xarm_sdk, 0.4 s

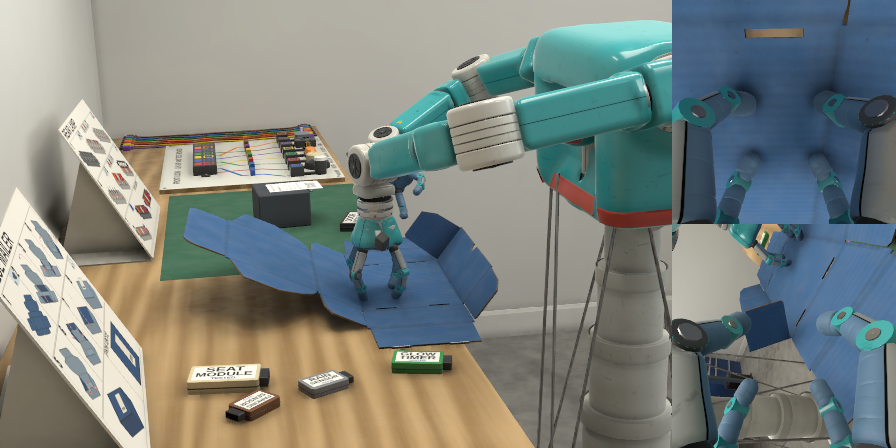R 384 -236 891, 7 95 -29, -34 -25 -91, 66, tips 0 -40 123, 40 0 123, 0 40 123, -40 0 123. L 473 80 815, 0 -1 -100, 74 67 0, 61, tips 0 37 122, 36 0 123, 0 -37 123, -37 0 123. Base. Camera 713 1724 1372, -10 -96 -26, -99 12 -4
right.set_servo_cartesian([384.3, -236.2, 891.4, -107.9, 17.7, -9.9])
right.set_gripper_position(448)
right.move_thumb(0.0, -40.0, 123.1)
right.move_index(39.8, 0.0, 123.3)
right.move_middle(0.0, 39.9, 123.2)
right.move_ring(-39.5, 0.0, 123.0)
left.set_servo_cartesian([473.0, 80.0, 815.0, -179.7, 0.3, 132.3])
left.set_gripper_position(409)
left.move_thumb(0.0, 37.4, 122.5)
left.move_index(35.7, 0.0, 122.6)
left.move_middle(0.0, -36.7, 122.9)
left.move_ring(-37.4, 0.0, 123.0)
base.move(0.0, 0.0, 0.0)

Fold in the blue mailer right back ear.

right.set_servo_cartesian([499.7, -212.7, 878.1, -125.6, 46.6, -29.3])
right.set_gripper_position(449)
right.move_thumb(0.0, -39.7, 123.7)
right.move_index(40.1, 0.0, 123.3)
right.move_middle(0.0, 39.8, 123.1)
right.move_ring(-39.2, 0.0, 123.1)
left.set_servo_cartesian([471.2, 83.7, 805.2, -179.8, -1.0, 132.5])
left.set_gripper_position(408)
left.move_index(40.3, 0.0, 124.1)
left.move_middle(0.0, -37.1, 123.3)
left.move_ring(-30.4, 0.0, 123.0)
